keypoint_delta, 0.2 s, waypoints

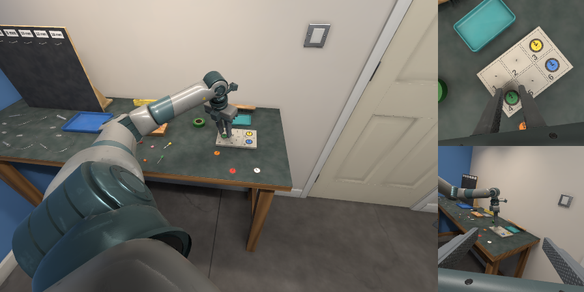R 462 337 202, -57 7 82, 81 -10 57, 128. L 28 544 676, 16 97 20, 80 0 -60, 31. Camera 594, 0 68 74, 100 0 0

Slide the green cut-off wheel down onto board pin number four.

R500500500500500500500500500 L500501499496500504504500498
